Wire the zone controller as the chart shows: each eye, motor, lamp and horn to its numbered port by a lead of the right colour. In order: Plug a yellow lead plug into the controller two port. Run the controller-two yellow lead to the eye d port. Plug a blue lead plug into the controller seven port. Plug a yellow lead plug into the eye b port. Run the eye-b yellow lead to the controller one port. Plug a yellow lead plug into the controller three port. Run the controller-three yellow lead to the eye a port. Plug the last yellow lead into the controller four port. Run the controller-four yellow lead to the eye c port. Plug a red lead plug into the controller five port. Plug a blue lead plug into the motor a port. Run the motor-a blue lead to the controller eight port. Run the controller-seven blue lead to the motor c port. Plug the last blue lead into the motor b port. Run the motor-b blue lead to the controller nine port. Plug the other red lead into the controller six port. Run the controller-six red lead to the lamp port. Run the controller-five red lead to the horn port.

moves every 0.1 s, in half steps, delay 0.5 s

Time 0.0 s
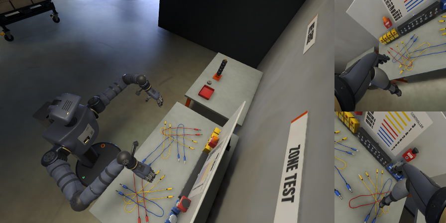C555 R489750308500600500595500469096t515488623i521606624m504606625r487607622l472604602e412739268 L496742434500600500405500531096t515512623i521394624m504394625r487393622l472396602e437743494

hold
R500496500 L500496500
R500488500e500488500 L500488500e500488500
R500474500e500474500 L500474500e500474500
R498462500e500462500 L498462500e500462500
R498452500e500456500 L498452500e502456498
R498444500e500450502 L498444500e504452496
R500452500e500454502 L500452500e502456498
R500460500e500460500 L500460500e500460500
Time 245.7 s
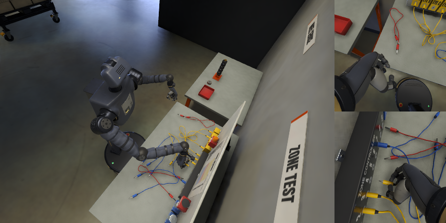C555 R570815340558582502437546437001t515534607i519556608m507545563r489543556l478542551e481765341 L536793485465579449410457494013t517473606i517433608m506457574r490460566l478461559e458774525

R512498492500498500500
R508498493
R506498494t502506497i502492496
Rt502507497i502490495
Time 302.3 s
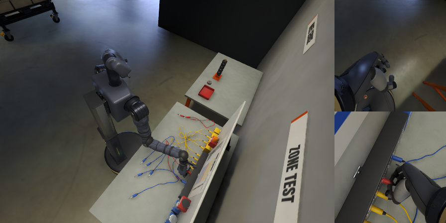C555 R573815326558580515454547425002t518534606i518559608m507545563r490543555l478542550e490791376 L428793553561579498554457427014t517473607i517433608m506456574r490460566l479461559e372790481

hold
hold
hold
Rt501516491i504483490
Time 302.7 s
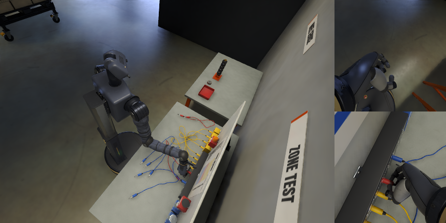C555 R573815326558580515454547425002t518534606i518559608m507545563r490543555l478542550e490791376 L428793553561579498554457427014t517473607i517433608m506456574r490460566l479461559e372790481

Rt500508496i501492496
Rt500499500i500500501
R498500501t500498500i500502500
Rt500497500i500503499
Rt500496500i500503499
Rt500493500i499507499m500499504r500499502l500499501
Rt500496500m500500506r500498506l501498505
Rm500500506r500498504l500498504
Ri500501500m500500506r500497504l501499506
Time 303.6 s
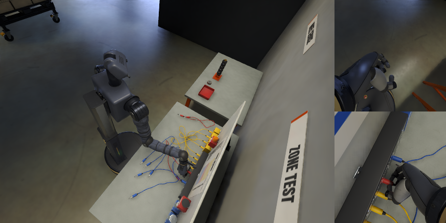C555 R573815326558580515454547425005t518533607i518560609m507545563r490543555l478542550e490791376 L427793553561579498554457427014t517473607i517433608m506456574r490460566l479461559e372790481

Rm500499505r501498504
Rl501500504
Rr500500502
Rm500500501r500500502
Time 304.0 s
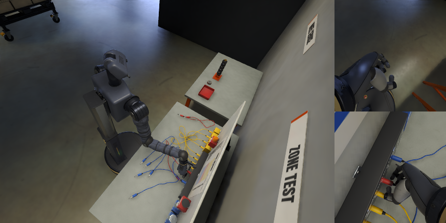C555 R573815326558580515454547425014t518526607i517566608m507544567r490542558l478541552e489791376 L427793553561579498554457427014t517473607i517433608m506456574r490460566l479461559e372790481

hold
R499496498r500501501
R497492497r500501501
R488482497
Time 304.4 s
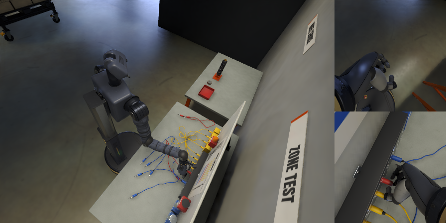C555 R573815326558580515454547425014t518526607i517568608m507544573r491539563l479539558e489791376 L427793553561579498554457427014t517473607i517433608m506456574r490460566l479461559e372790481

R479472495e486500488
R468464496
R461456501
R454452511
R450452521
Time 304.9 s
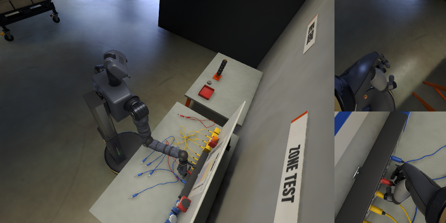C555 R572814326558580515454547425014t518526607i517568608m507544574r490540565l479539559e489791375 L427793553561579498554457427014t517473607i517433608m506456574r490460566l479461559e372790481

R451458525
R455464526
R464472522e479504503
R476482515
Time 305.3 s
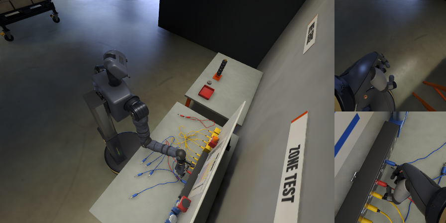C555 R566807325559580515454547425014t518526607i517568608m507544574r491540566l479539559e486791374 L427793553561579498554457427014t517473607i517433608m506456574r490460566l479461559e372790481

R488492507
hold
hold
hold
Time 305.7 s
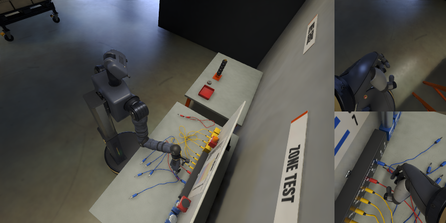C555 R556797330559580514454547425014t518526607i517568608m507544574r491540566l479539559e481792376 L427793553561579498554457427014t517473607i517433608m506456574r490460566l479461559e372790481

B500500497
R500498500 B500500490
B500500480
B500500469
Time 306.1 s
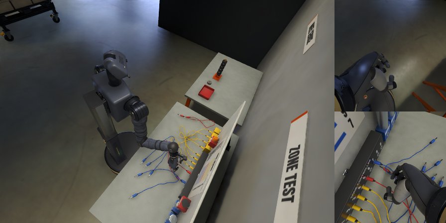C555 R553795332558580515454547425014t518526607i517568608m507544574r491540566l479539559e479793376 L427793553561579498554457427014t517473607i517433608m506456574r490460566l479461559e372790481

L502500498 B500500460
R498500498 B500500452
R498500498 B500500445
B500500437
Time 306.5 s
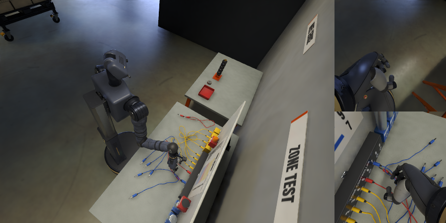C555 R551795330559580514453547425014t518526607i517568608m507544574r491540566l479539559e479793375 L430793553561579497552457426014t517473607i517433608m506456574r490460566l479461559e373790482

L502500500 B500500431
B500500426
R498500498 B500500422
B500500419
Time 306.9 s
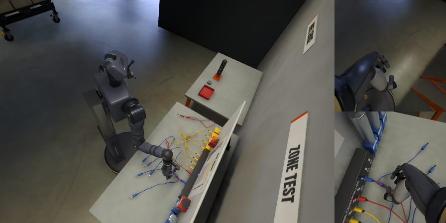C555 R538795315560580506444547432014t518526607i517568608m507544574r491540566l479539559e473792369 L446793551560579490543457421014t517473607i517433608m506456574r490460566l479461559e380790487

B500500418
R500500500 B500500417
B500500418
B500500419
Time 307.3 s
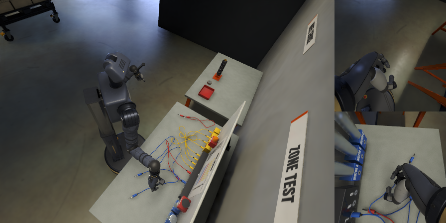C555 R513795293560580494431547445014t518526607i517568608m507544574r491540566l479539559e462792360 L472793543557579477525457413014t517473607i517433608m506456574r490460566l479461559e394790494

B500500423
B500500427
B500500432
B500500438
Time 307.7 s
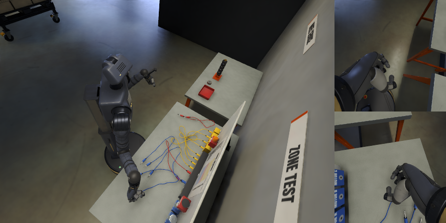C555 R479795275557580479420547463014t518526607i517568608m507544574r491540566l479539559e446792353 L500793527550579464504457410014t517473607i517433608m506456574r490460566l479461559e412790499

B500500446
R503500500 B500500454
L498500501 B500500462
B500500471
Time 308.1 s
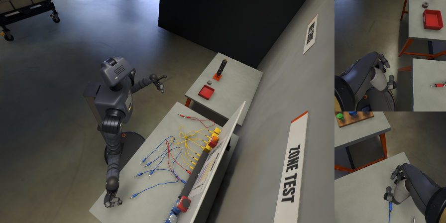C555 R445795266551580467414547482014t518526607i517568608m507544574r491540566l479539559e429792349 L522793507540579454483457411014t517473607i517433608m506456574r490460566l479461559e430790500

B500500481
L500500503 B500500491
R503500500
hold
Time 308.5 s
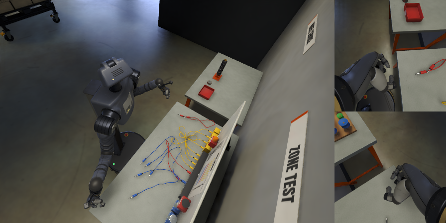C555 R420795264545580460412547496014t518526607i517568608m507544574r491540566l479539559e417792349 L534793491533579448470457415014t517473607i517433608m506456574r490460566l479461559e442790497

hold
hold
hold
R507500499500496500500
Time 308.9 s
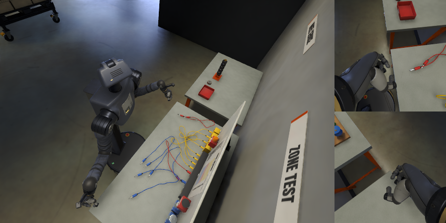C555 R413795264543580458412547500014t518526607i517568608m507544574r491540566l479539559e412793350 L537793486530579447466457417014t517473607i517433608m506456574r490460566l479461559e447790496

R518500496501490499500
R535500493501482499500
R552500490501474499500
R569500490503464497500
R588498491503456497500e523498477
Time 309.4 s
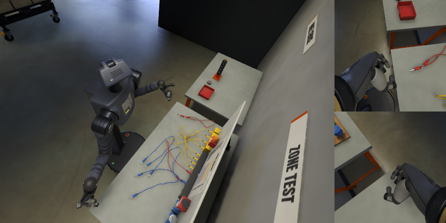C555 R413795264543580458412547500014t518526607i517568608m507544574r491540566l479539559e413793350 L537793486530579447466457417014t517473607i517433608m506456574r490460566l479461559e447790496

R600494493503448497500e528496475
R615490496501438496500e528494472
R624488503500430497500e527492470
R633484511497424497500e528492466
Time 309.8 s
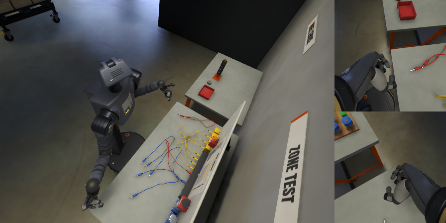C555 R422795263550580466413548487014t518526607i517568608m507544574r491540566l479539559e414792348 L537793486530579447466457417014t517473607i517433608m506456574r490460566l479461559e447790496

R640478521496416499500e531490463
R643474532493410501500e535486459
R643472544490404501500e537484458
R637472555487400501500e537480458
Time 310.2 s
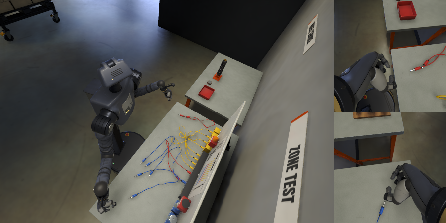C555 R445794263561579491427551454014t518526607i517568608m507544574r491540566l479539559e419791343 L537793486530579447466457417014t517473607i517433608m506456574r490460566l479461559e447790496

R629470564484396504500e538476456
R619470571482392504500e540472455 L500500500
R606474578480388506500
R591480579479388507500
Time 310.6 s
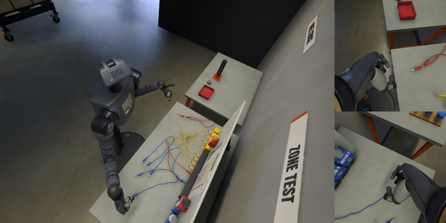C555 R475789269554580525468548418014t518526607i517568608m507544574r491540566l479539559e425789335 L537793486530579447466457417014t517473607i517433608m506456574r490460566l479461559e446790496

R575484578479388507500
R558490575479388507500
R544498569479388510500e530458456
R530504561482388513500e525454455
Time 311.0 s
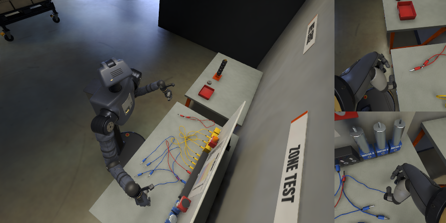C555 R500784284521586546535537414014t518526607i517568608m507544574r491540566l479539559e433784325 L537793486530579447466457417014t517473607i517433608m506456574r490460566l479461559e447790496

R517510548484392513500e523452455
R506516537489396514500e518452459
R496520524492400517500e516450459
R487522513496404518500e513450462
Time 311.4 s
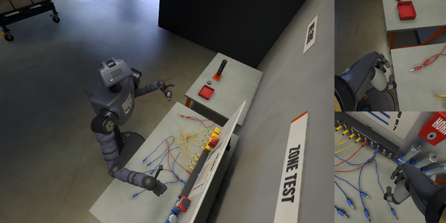C555 R514781299480593532587532462014t518526607i517568608m507544574r491540566l479539559e441776315 L537793486530579447466457417014t517473607i517433608m506456574r490460566l479461559e447790496

R479526501501410518500e508450463
R472526492506416520500e503450466
R466526483508424520500e501450467
R462526476513432521500e499452470
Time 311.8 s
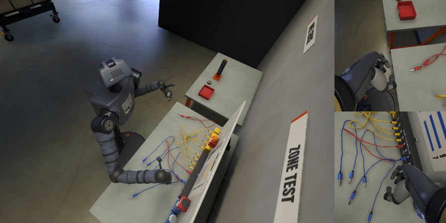C555 R516784307458591495586542530014t518526607i517568608m507544574r491540566l479539559e446766306 L537793486530579447466457417014t517473607i517433608m506456574r490460566l479461559e447790496

R459524470516438521500e494454472
R456522465520444520500e491456475
R453520462523452517500e489460477
R453518462524458516500e487460479
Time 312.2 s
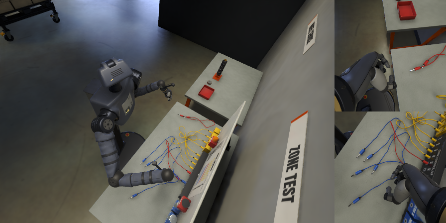C555 R511789306458584467543551575014t518526607i517568608m507544574r491540566l479539559e448756298 L537793486530579447466457417014t517473607i517433608m506456574r490460566l479461559e447790496

R452516463523464514500e487462482
R452514463524470513500e486464483
R453510465524476510500e486472486
R456508468523480508500e484472487
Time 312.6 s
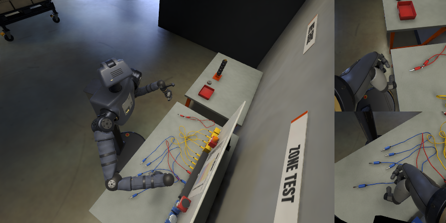C555 R502794299462583459498543590014t518526607i517568608m507544574r491540566l479539559e447746292 L537793486530579447466457417014t517473607i517433608m506456574r490460566l479461559e447790496

R459508470521482507500e487476490
R460506472520486506500e486482492
R465504476518490504500e487482493
R469502480516494501500e492482492
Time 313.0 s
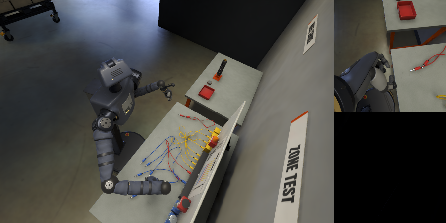C555 R492797291463586465472526592014t518526607i517568608m507544574r491540566l479539559e444738288 L537793486530579447466457417014t517473607i517433608m506456574r490460566l479461559e447790496

R476502484513494501500e492486494
R480502489510496501500e496492496
R486502492507496501500
R493500496506498500500
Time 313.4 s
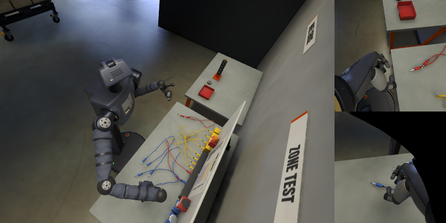C555 R483799286463589474460510591014t518526607i517568608m507544574r491540566l479539559e441733286 L537793486530579447466457417014t517473607i517433608m506456574r490460566l479461559e447790496

R496500499
hold
hold
R500508500
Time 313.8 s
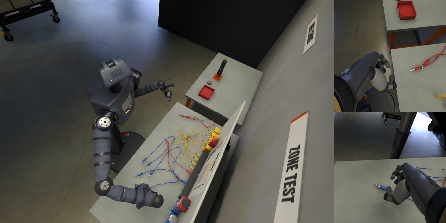C555 R478800283463591481456501590014t518526607i517568608m507544574r491540566l479539559e439730284 L537793486530579447466457417014t517473607i517433608m506456574r490460566l479461559e447790496

R500518500
R500532500
R500542500499500499500
R500550500
R501552499
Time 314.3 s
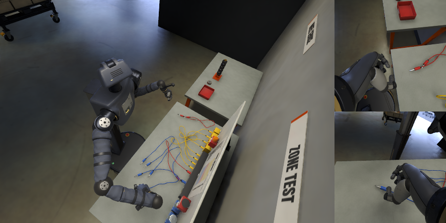C555 R477800282463591482456500590014t518526607i517568608m507544574r491540566l479539559e438729284 L537793486530579447466457417014t517473607i517433608m506456574r490460566l479461559e447790496

R501546501
R500534500
R500522500
R500512500
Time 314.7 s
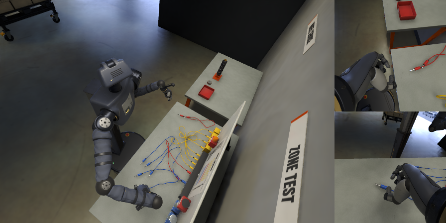C555 R477806282464591482456500590014t518526607i517568608m507544574r491540566l479539559e440732285 L537793486530579447466457417014t517473607i517433608m506456574r490460566l479461559e447790496

hold
hold
R500500500499500501500
hold
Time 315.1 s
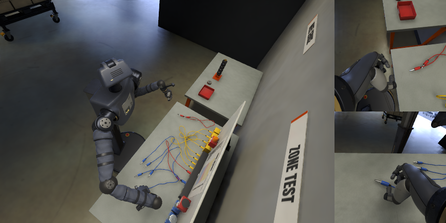C555 R477816282464591482456500590014t518526607i517568608m507544574r491540566l479539559e443737287 L537793486530579447466457417014t517473607i517433608m506456574r490460566l479461559e447790496

R500498500500500500500
R499500501
R494508503
R489518506500498500500
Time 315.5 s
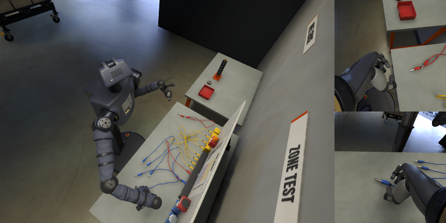C555 R477817282464591482456500590014t518526607i517568608m507544574r491540566l479539559e444737288 L537793486530579447466457417014t517473607i517433608m506456574r490460566l479461559e447790496

R486528508500496500500
R484534510501496499500
R487536507e504508504
R493530504
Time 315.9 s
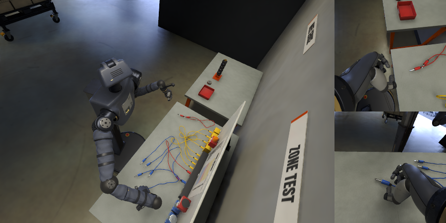C555 R477817282464591481456501590014t518526607i517568608m507544574r491540566l479539559e444737288 L537793486530579447466457417014t517473607i517433608m506456574r490460566l479461559e447790496

R499522501
R500516500
R500508500
hold
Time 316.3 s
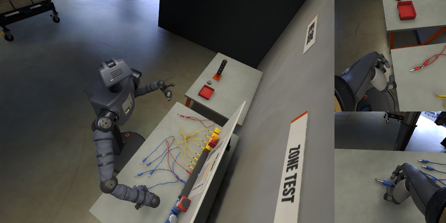C555 R474824284464591481454500589014t518526607i517568608m507544574r491540566l479539559e443740288 L537793486530579447466457417014t517473607i517433608m506456574r490460566l479461559e447790496

hold
R500500500t500503500i500497500
Rt500505500i501495500
Ri501495500
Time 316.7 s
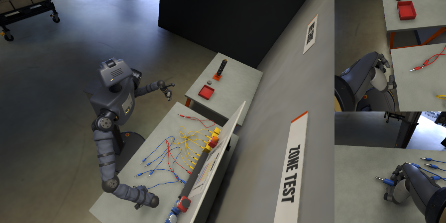C555 R474828284464592481454500589014t518526607i517568608m507544574r491540566l479539559e444741289 L537793486530579447466457417014t517473607i517433608m506456574r490460566l479461559e447790496

Ri501495500
Ri500495500
Rt500501500i500495500
Rt500501500i500499500
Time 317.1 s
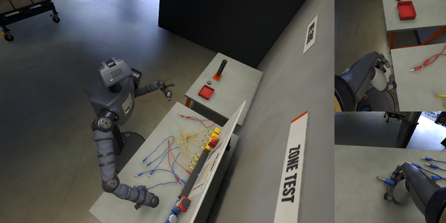C555 R474828284465592481454500589012t518528607i517566608m507544574r491540566l479539559e444741289 L537793486530579447466457417014t517473607i517433608m506456574r490460566l479461559e447790496

Rt500502498i500497498m500500499r500500499
Rt501507496i502493496m500500497r500500497l500500498
Rt501510495i502489494
Rm500500497r500500497l501500497
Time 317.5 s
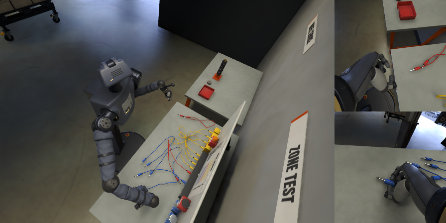C555 R474828284465592481454500589005t518531607i518560608m507544574r491540566l479539559e444741289 L537793486530579447466457417014t517473607i517433608m506456574r490460566l479461559e447790496

Rt501511495i502489494m500500497r500500497
Ri502489495m500500497l501500498
Rm500500497r499500497l500500498
Rm500500497l500500498
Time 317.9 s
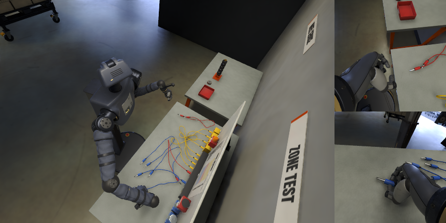C555 R474828284465592481454500589003t518533606i519559607m507544572r491540564l479540558e444741289 L537793486530579447466457417014t517473607i517433608m506456574r490460566l479461559e447790496

Rm500500497r500500497l500500498
R500494500
R500484500i502488494m500500497r500501498l500501498
R494472497500504500500
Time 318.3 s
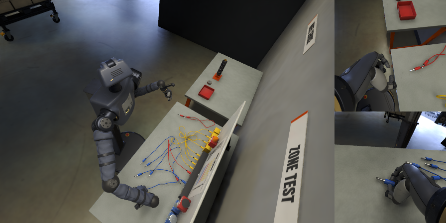C555 R474828284465592481454500589002t518533606i518558608m507544568r491540561l479540555e444741289 L537793486530579447466457417014t517473607i517433608m506456574r490460566l479461559e447790496

R489462492497512500500
R476452482494526500500m500501499r500501499l500501499
R465448473493538501500
R453448465490548501500
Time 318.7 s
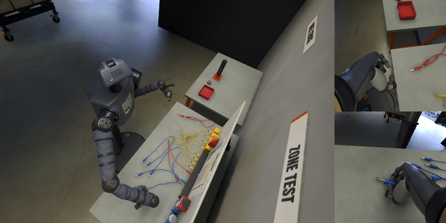C555 R474827284465592481454500589002t518534606i518558608m507544565r491540558l479540553e444741289 L537793486530579447466457417014t517473607i517433608m506456574r490460566l479461559e447790496

R446450460490558501500r499502499
R443448460490562504500
R443446460489562506500
R450440465489562508500
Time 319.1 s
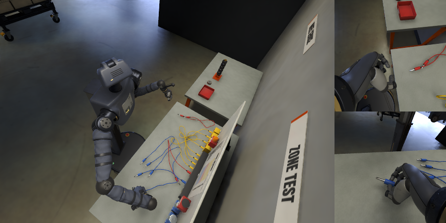C555 R470819282462591483466503594003t518533606i518558608m507544563r490541557l478541552e438737286 L537793486530579447466457417014t517473607i517433608m506456574r490460566l479461559e447790496

R458434469490562510500
R469424477492562511500
R476416482492562514500
R483408486494562517500
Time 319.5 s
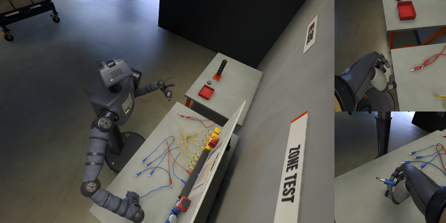C555 R459808274455589494507510599003t518533606i518558608m507545563r490543556l478542551e423728282 L537793486530579447466457417014t517473607i517433608m506456574r490460566l479461559e447790496

R484406490497562517500
R484406490499560518500
R484406490499560518500
R484406490501560518500e456478516
